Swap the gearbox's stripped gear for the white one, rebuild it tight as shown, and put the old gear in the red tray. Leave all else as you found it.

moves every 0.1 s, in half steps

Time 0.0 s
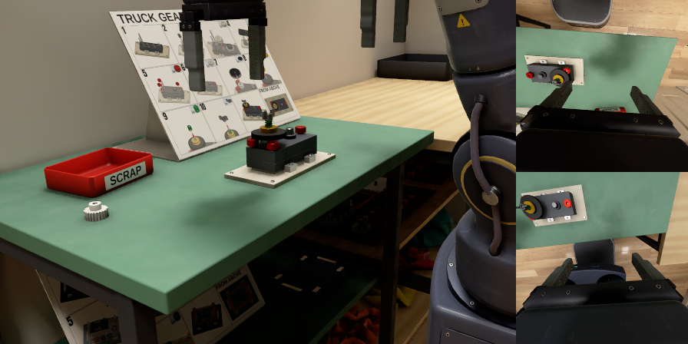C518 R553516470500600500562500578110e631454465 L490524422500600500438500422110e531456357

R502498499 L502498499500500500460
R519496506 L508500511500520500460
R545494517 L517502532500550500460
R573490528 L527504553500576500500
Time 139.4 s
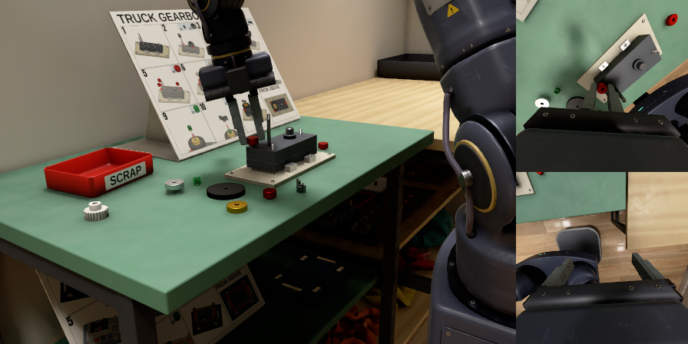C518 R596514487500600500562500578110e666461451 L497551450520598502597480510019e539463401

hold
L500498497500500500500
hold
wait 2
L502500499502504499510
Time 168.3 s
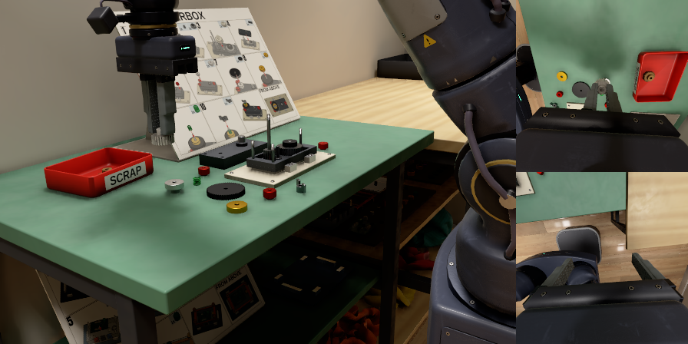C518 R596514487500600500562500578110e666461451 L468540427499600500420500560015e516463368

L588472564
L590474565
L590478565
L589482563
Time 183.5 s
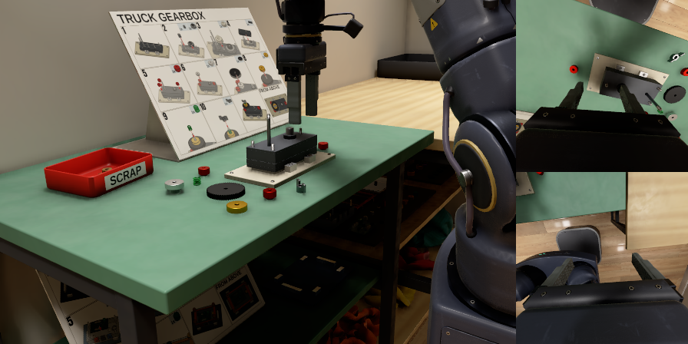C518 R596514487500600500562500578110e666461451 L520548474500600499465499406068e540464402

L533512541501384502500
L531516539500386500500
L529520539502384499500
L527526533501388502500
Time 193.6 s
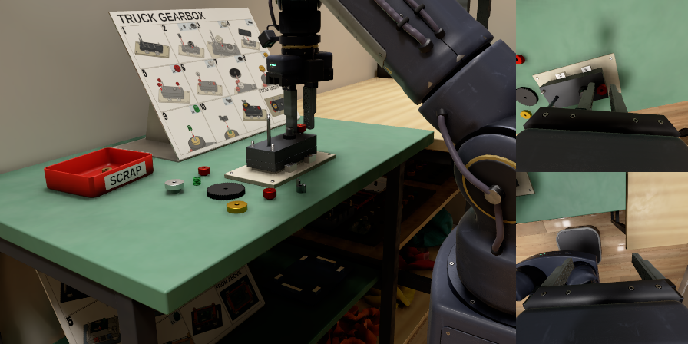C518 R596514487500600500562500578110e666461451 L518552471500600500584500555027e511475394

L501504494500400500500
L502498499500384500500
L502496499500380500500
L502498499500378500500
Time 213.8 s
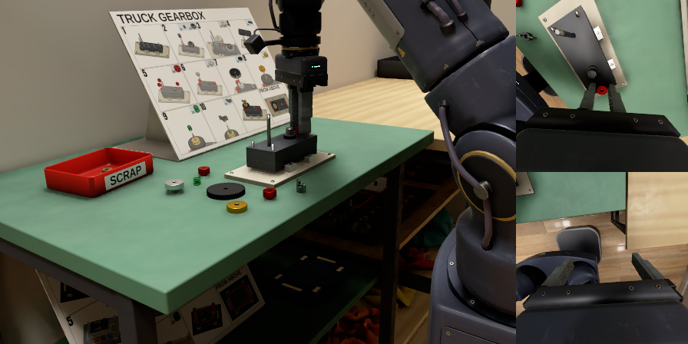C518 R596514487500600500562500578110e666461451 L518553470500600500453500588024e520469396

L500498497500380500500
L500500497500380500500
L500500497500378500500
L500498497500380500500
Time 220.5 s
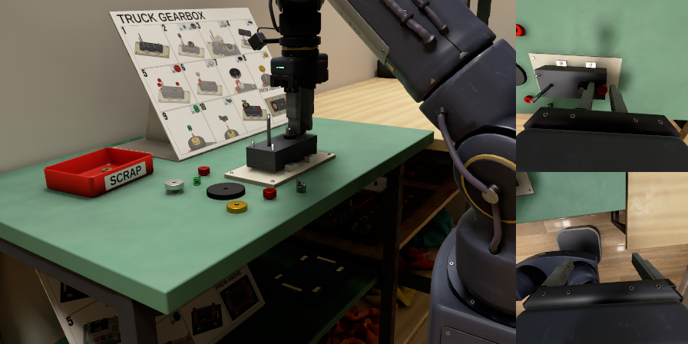C518 R596514487500600500562500578110e666461451 L518552470500600500563500578028e513474395

L500468497500494500500
L500458493501456502500
L496460485500414500500
L494462475500394500500
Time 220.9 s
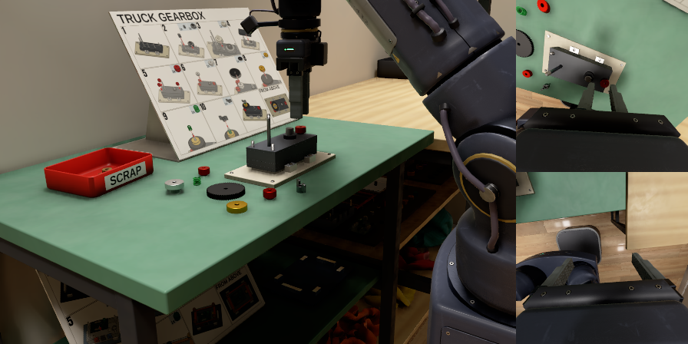C518 R596514487500600500562500578110e666461451 L517544468500600500526500597028e516471392

L491468467500388500500
L490476460500390500500
L489482458500390500500
L487484455500388500500
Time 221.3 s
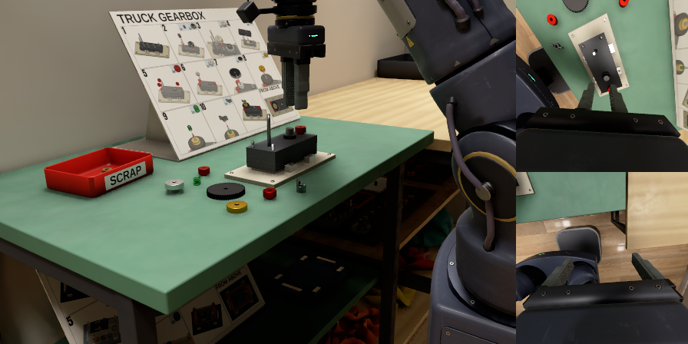C518 R596514487500600500562500578110e666461451 L515540460500600500448500585028e521464385

L488488454500388500500
L488494454500390500500
L487496452500386500500
L485498454500388500500
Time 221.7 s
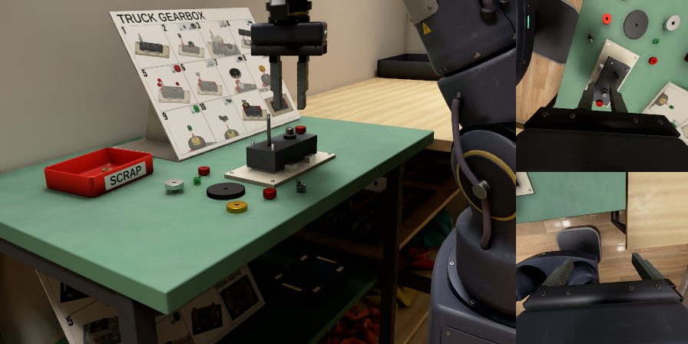C518 R596514487500600500562500578110e666461451 L512539451500600500402500520028e526459378

L487500455500390500500
L488504454499390498500
L487506452499388498500
L488508454500390500500
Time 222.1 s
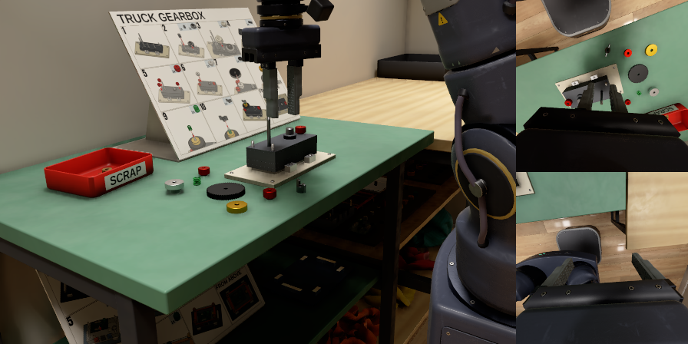C518 R596514487500600500562500578110e666461451 L509540442501600500418500442028e531456372

L488510457500390500500
L488512457500388500500
L488514457500388500500
L488518457500390500500
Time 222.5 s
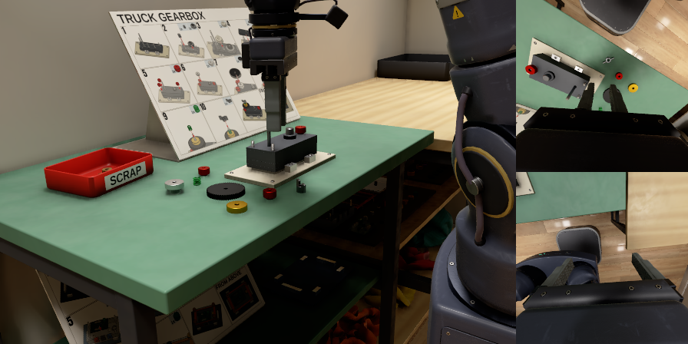C518 R596514487500600500562500578110e666461451 L506543433501600500486500401028e534454367

L490522460500390500500
L490526463500388500500
L489528466500388500500
L492534469500388500500
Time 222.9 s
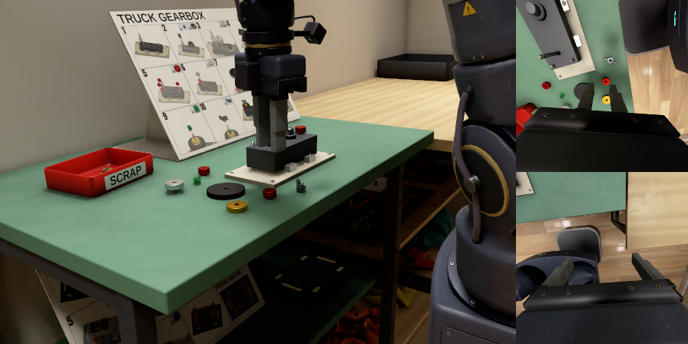C518 R596514487500600500562500578110e666461451 L503549425500600501562500421028e536453364

L494538475500388500500
L497540482500394500500
L497536490498406501500
L498520494498444501500
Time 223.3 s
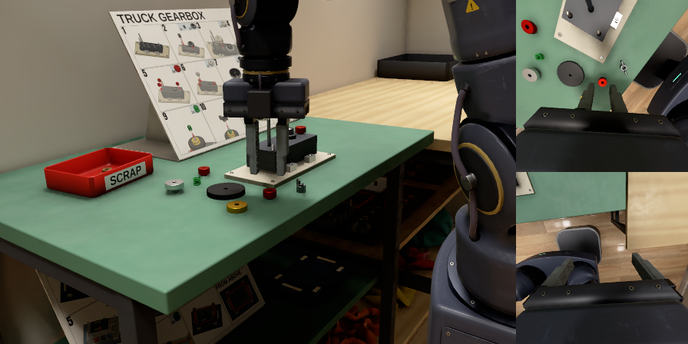C518 R596514487500600500562500578110e666461451 L502557422500600500598500481028e537453368

L500506497500480500500
hold
hold
L502518499
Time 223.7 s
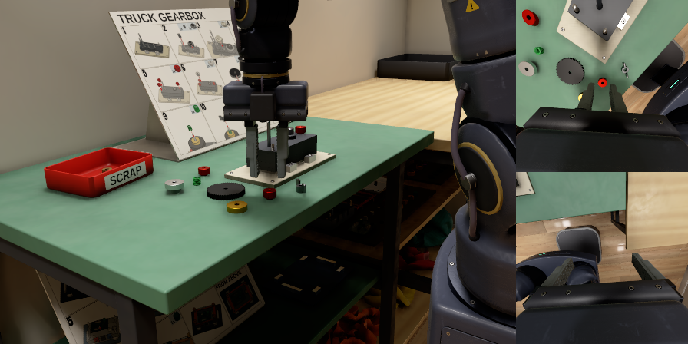C518 R596514487500600500562500578110e666461451 L502557422500600500599500485028e538453369

L502536499
L502536499
L503526500
hold
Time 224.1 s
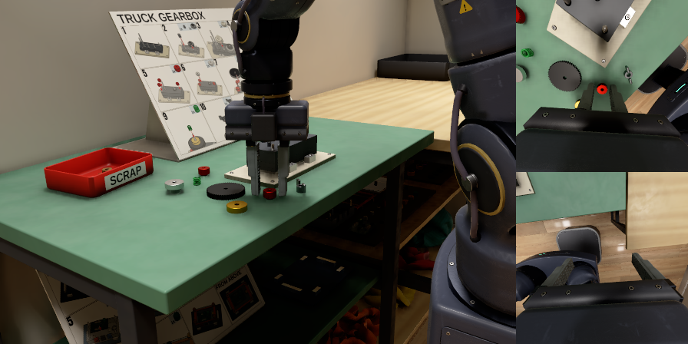C518 R596514487500600500562500578110e666461451 L503564423500600500599500485028e536454373

L502504499
hold
hold
L500498497500500500483
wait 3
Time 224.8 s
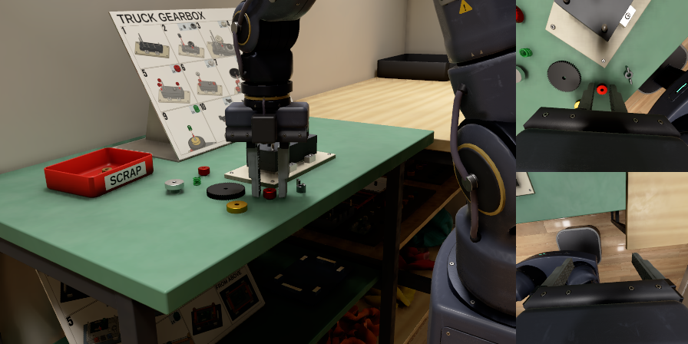C518 R596514487500600500562500578110e666461451 L503564422500600500599500485021e536455373

hold
hold
L500496500
L500488500
L502468506
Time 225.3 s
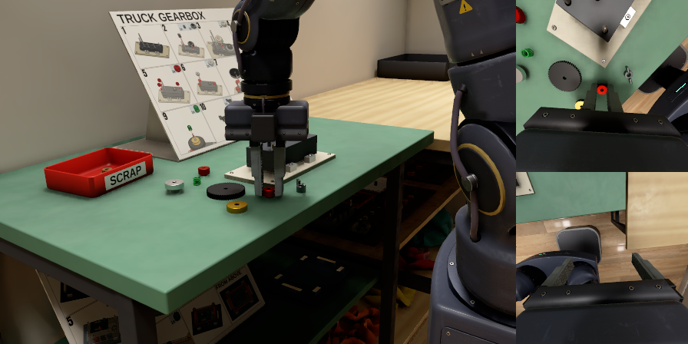C518 R596514487500600500562500578110e666461451 L503563423500600500599500485018e536454373

L502446516
L503434535
L506436555
L508448568
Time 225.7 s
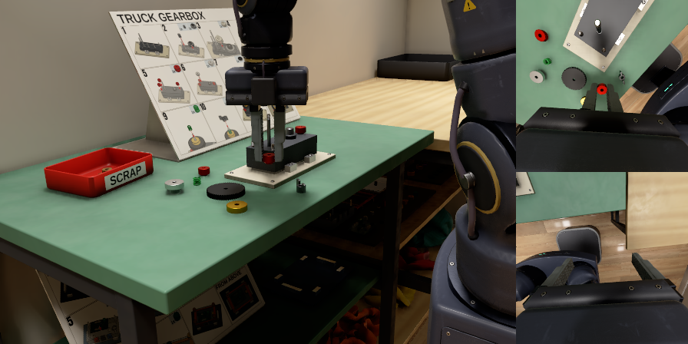C518 R596514487500600500562500578110e666461451 L503551430500600500599500485018e538453372

L509464573
L507480567
L506500548
L502510526
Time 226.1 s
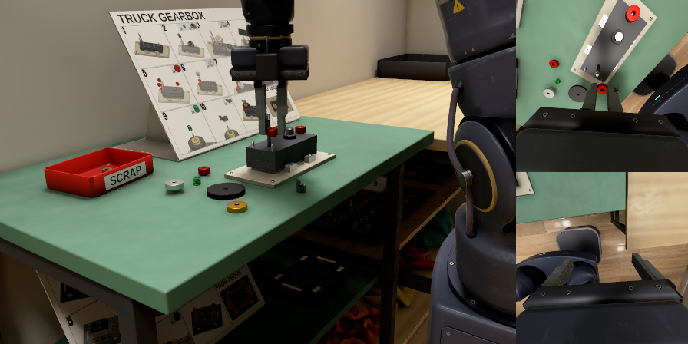C518 R596514487500600500562500578110e666461451 L505547443500600499599500485018e539455381

L500514510
L500510500
hold
hold
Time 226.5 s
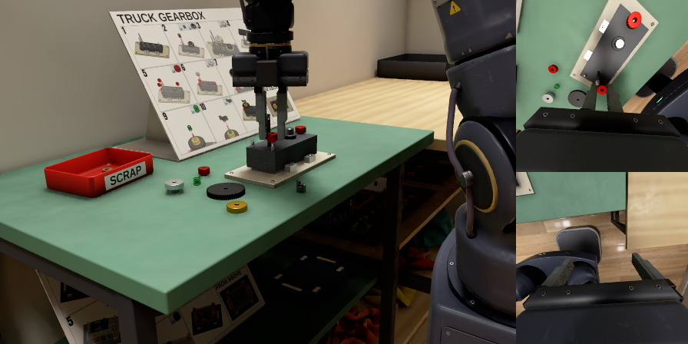C518 R596514487500600500562500578110e666461451 L505549445500600500599500485018e538456383

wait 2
L500500497
L500504497
L500506497
L502508499
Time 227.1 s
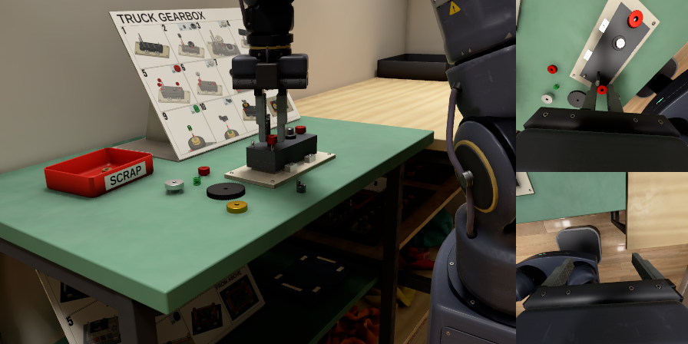C518 R596514487500600500562500578110e666461451 L505550445500600500599500485018e538456383

L502508499
L502510499
L502498499
hold
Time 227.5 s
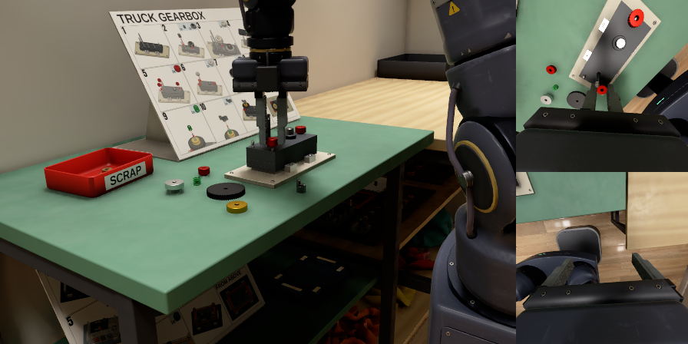C518 R596514487500600500562500578110e666461451 L505550445500600500599500485018e538456384

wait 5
L500500497
hold
L500502497
L500508497
L500512497
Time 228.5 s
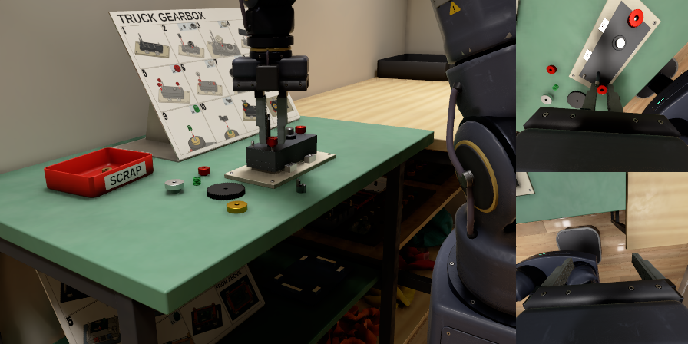C518 R596514487500600500562500578110e666461451 L505551445500600500599500485018e538456384

L500512497
hold
L502498499
hold
hold
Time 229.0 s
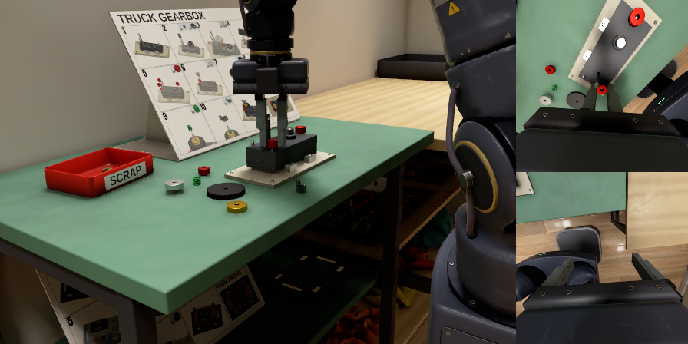C518 R596514487500600500562500578110e666461451 L505552445500600500599500485018e538456384

hold
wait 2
L500498500515544506504
L500498500527588513500
L500498500528608517500
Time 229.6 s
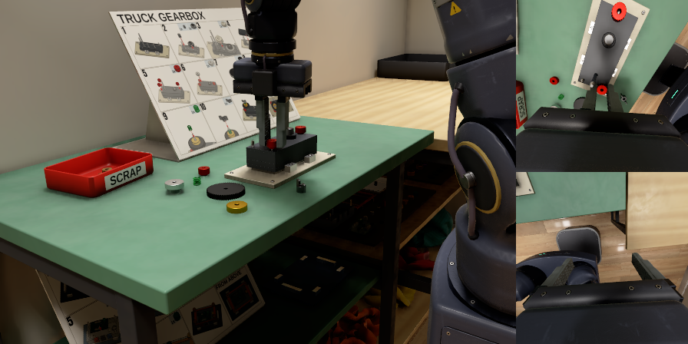C518 R596514487500600500562500578110e666461451 L505552445498600510589506456018e536455378

L500498500520610520500
L502498499509614523500
L500500497502612526504
L502500499499612526500
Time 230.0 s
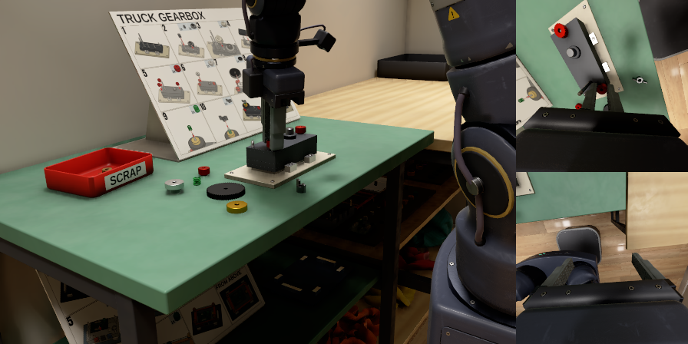C518 R596514487500600500562500578110e666461451 L505552445496598520528520406019e533455370

L500500500498614524500
L500500500497614522500
L500500500498612524500
L500500500498610524500
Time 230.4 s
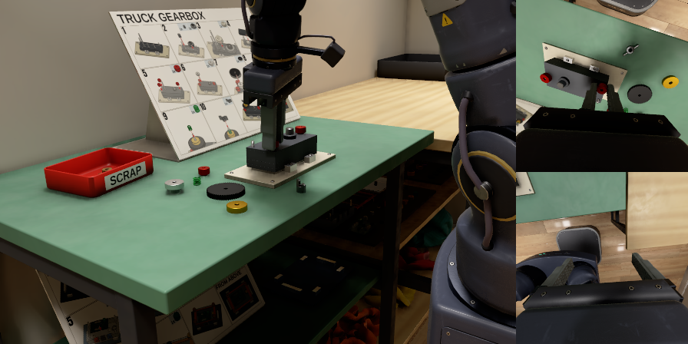C518 R596514487500600500562500578110e666461451 L505551445496598520447515417019e529456368

L502500499495612524500
L502500499495612524500
L502502499495612524500
L500500497495612524500
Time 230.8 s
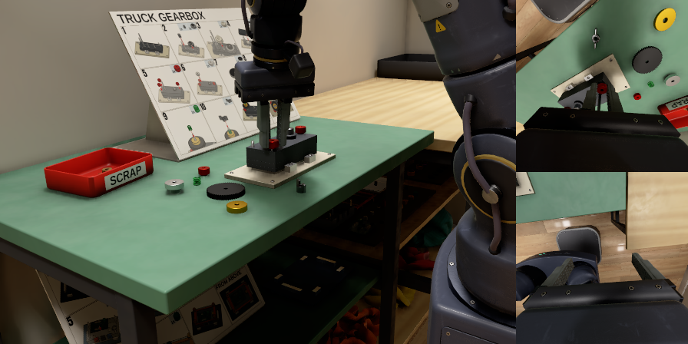C518 R596514487500600500562500578110e666461451 L505552445496598521402500482018e526458366

L500500497495614524500
L500500497495614526500
L502500499496614528500
L502500499496612525500
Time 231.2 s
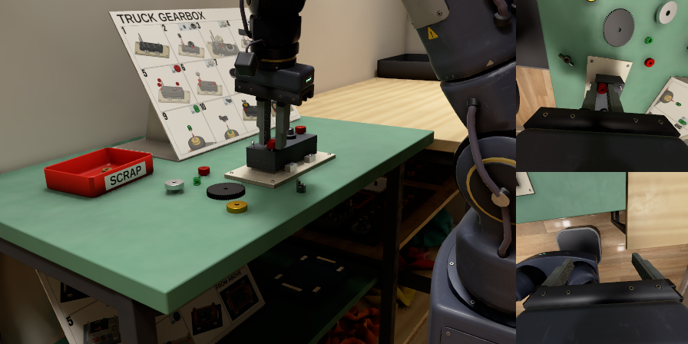C518 R596514487500600500562500578110e666461451 L505552445496598520422485561019e522460364

L502500499496610525500
L502500499496612525500
L500500500496612525500
L500502500498614524500
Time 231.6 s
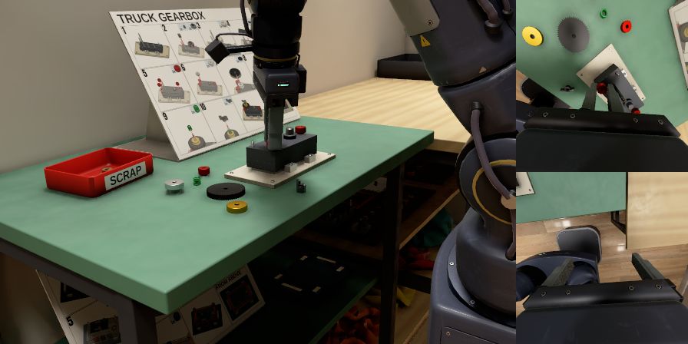C518 R596514487500600500562500578110e666461451 L505551445496598519494481598019e518462363

L500502500498612524500
L500502500498614524500
L500502500497606522500
L502502499498566514500
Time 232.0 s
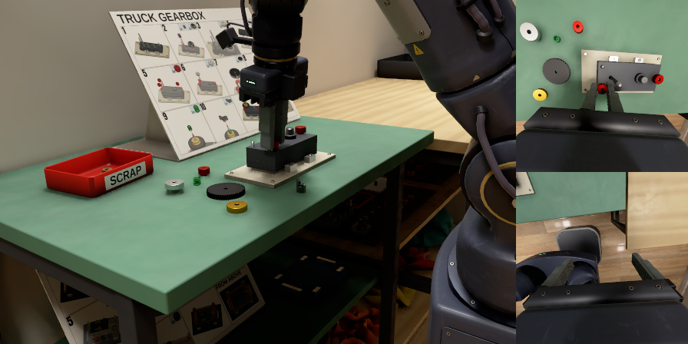C518 R596514487500600500562500578110e666461451 L505551445495598520569489571018e514464361

hold
hold
hold
L502498499500500500500
hold
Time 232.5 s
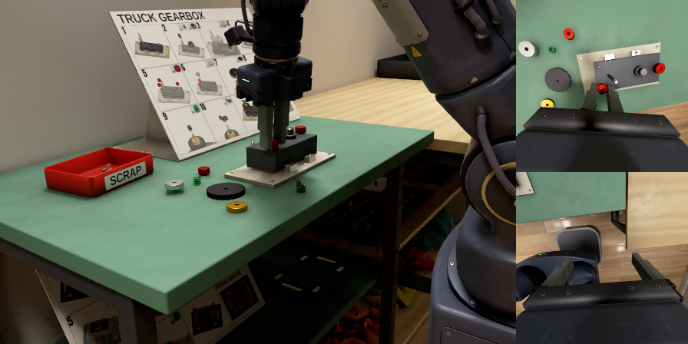C518 R596514487500600500562500578110e666461451 L505551445495598520577491564018e514465361

hold
hold
L502500499500496497510
L500502497502490496505
L500502497502480493500
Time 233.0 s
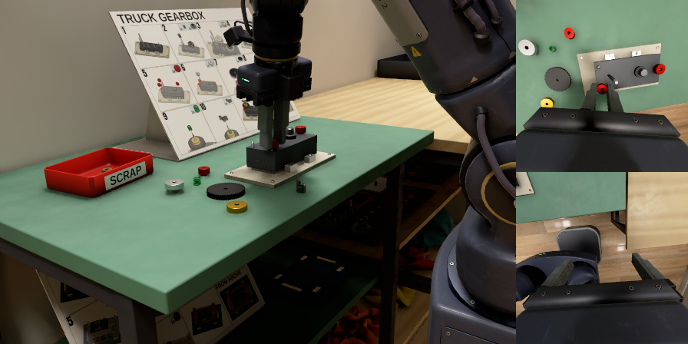C518 R596514487500600500562500578110e666461451 L505551445495598520575490566018e514464361

L500502497503466490500
L502500499504434485500
L502498499505402479500
L502498499505388476500
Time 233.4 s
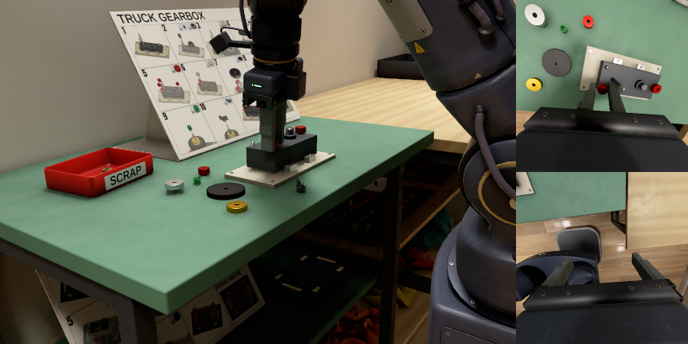C518 R596514487500600500562500578110e666461451 L505552445496598520537482591023e516463361

L500498500505382476500
L502498499505384476500
L502498499505382476500
L502498499505382476500
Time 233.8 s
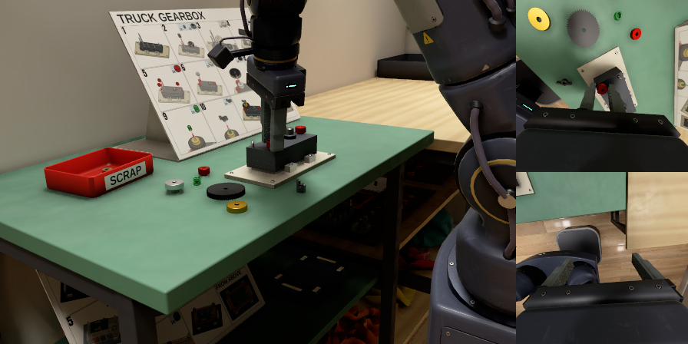C518 R596514487500600500562500578110e666461451 L505552445496598520453480586023e520460363

L502498499505382476500
L500498497504382475500
L500500497505386476500
L502500499507382475500
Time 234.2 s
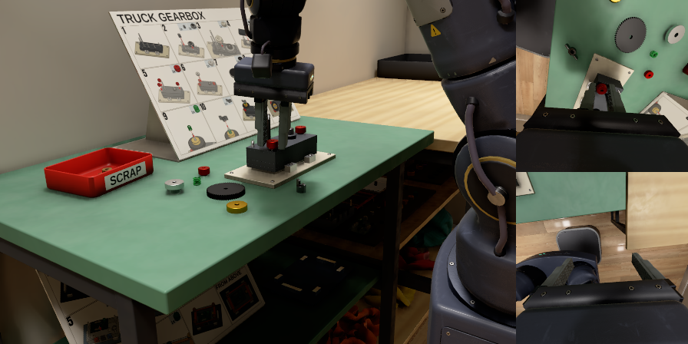C518 R596514487500600500562500578110e666461451 L505552445496598520402492520023e524459365

L502498499507382475500
L500498497505384476500
L502498499504382475500
L502500499505382474500
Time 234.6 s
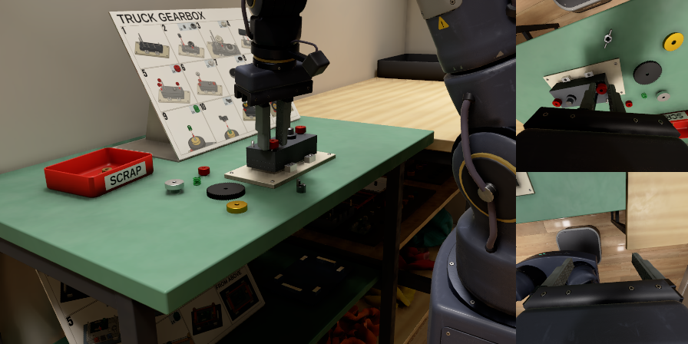C518 R596514487500600500562500578110e666461451 L505552445496598520422510439023e528457367

L502500499505384476500
L500500497505382476500
L502498499505386476500
L502498499505384476500
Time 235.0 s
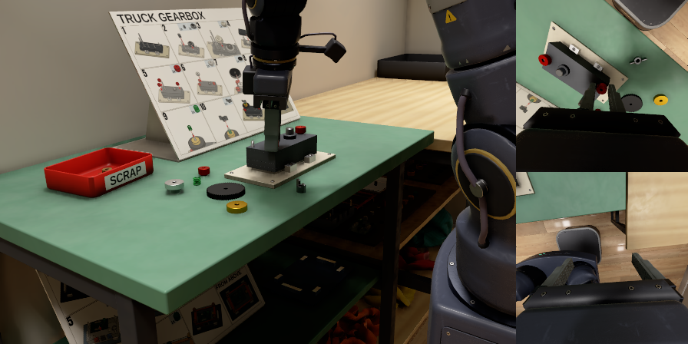C518 R596514487500600500562500578110e666461451 L505552445496598520497520402023e532455369

L502498499505384476500
L500500497505384476500
L500500497505384476500
L502498499505384476500
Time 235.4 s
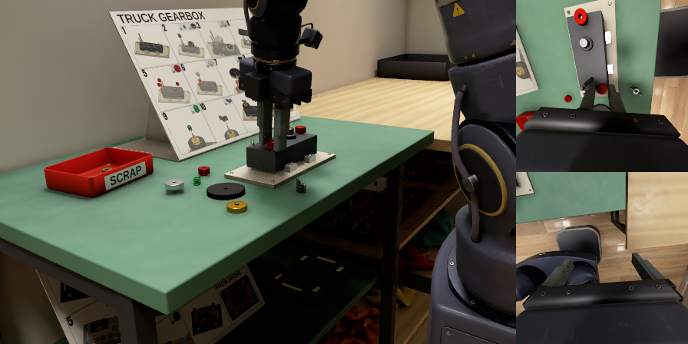C518 R596514487500600500562500578110e666461451 L505552445496598520574516435023e536454372

L502498499506390478500
L499498498505432486500
hold
hold
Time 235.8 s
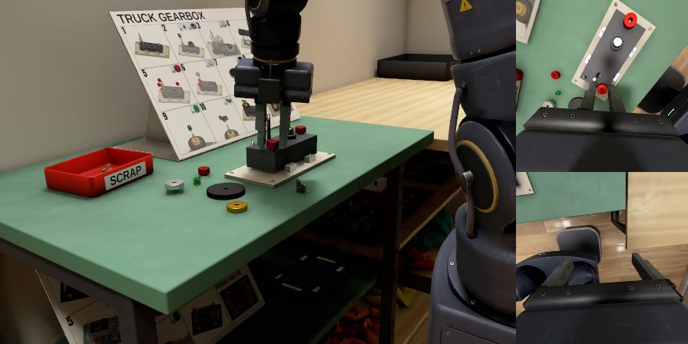C518 R596514487500600500562500578110e666461451 L505552445496598521598508482023e539454374

hold
L502500499498504501491
L503500500498508501500
L503498500498518504500
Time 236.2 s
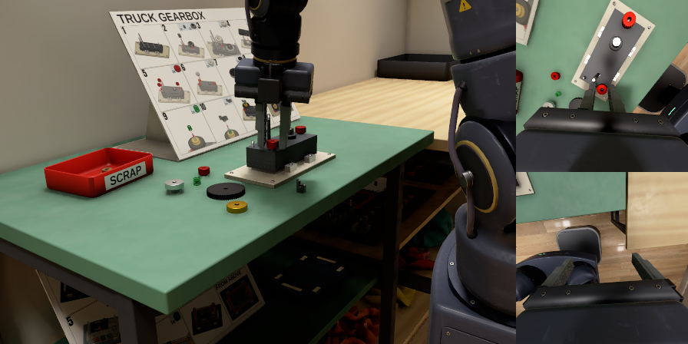C518 R596514487500600500562500578110e666461451 L505552445496598520597508479023e539454374

L502498499499534508500
L500498497498566514500
L500498497497598520500
L500500497496614525493
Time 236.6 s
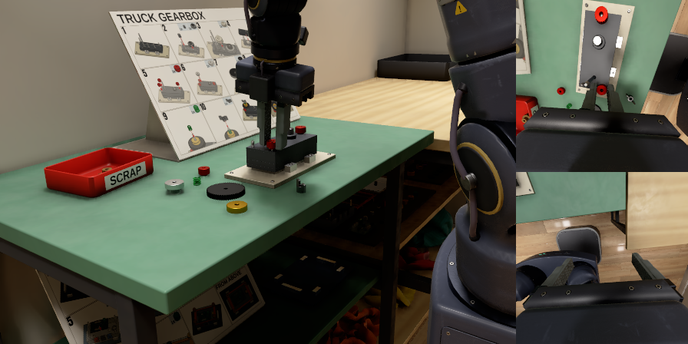C518 R596514487500600500562500578110e666461451 L505552445497598520577515438019e536454373

L500500497497618527500
L500500497497616527500
L499500498497618527500
L499500498497618527500
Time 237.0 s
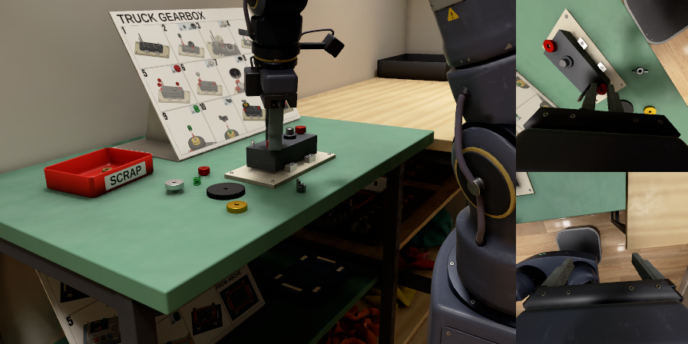C518 R596514487500600500562500578110e666461451 L505552445496598520500520402019e532455370

L500500500498616524500
L500500500498616524500
L500500500496618525500
L500500500496616525500
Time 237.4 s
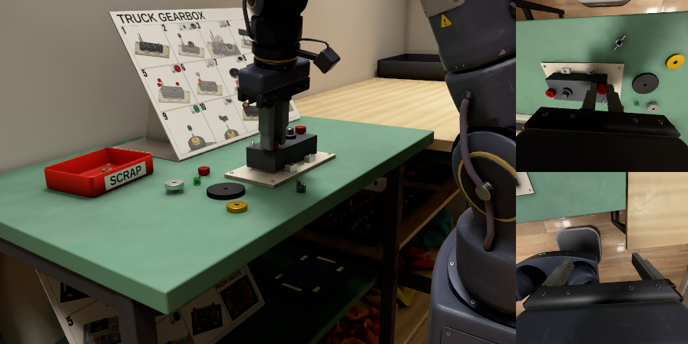C518 R596514487500600500562500578110e666461451 L505552445496598520424510436018e528457367

L501500502495616524500
L501500502497614522500
L501500502495618524500
L503500500495618526500
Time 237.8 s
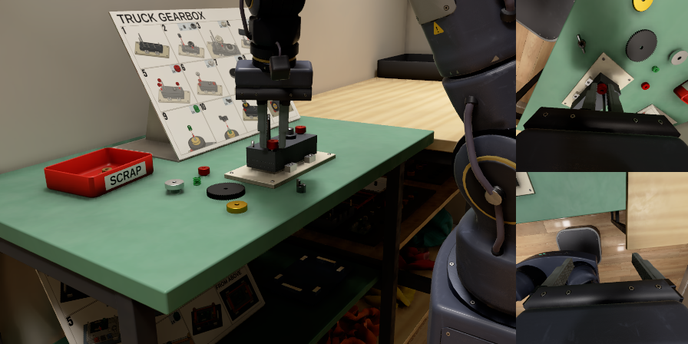C518 R596514486500600500562500578110e666461451 L505552445497598520401494514018e524458365

L503500500496618528500
L503500500497618527500
L503500500496618525500
L503502500496620525504
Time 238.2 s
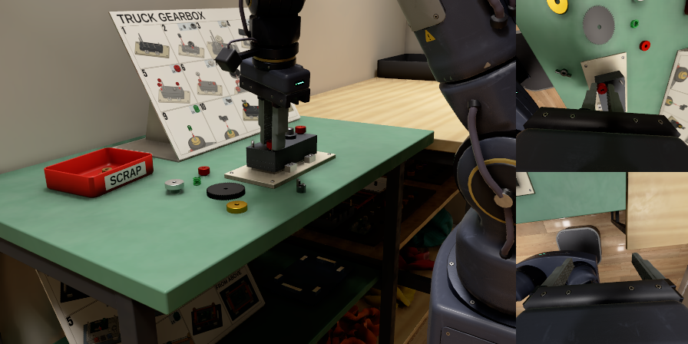C518 R596514487500600500562500578110e666461451 L505552445497598519449482584019e520460364

L503502500499618526500
L503502500498616524500
L503502500498616524500
L503502500496618525500
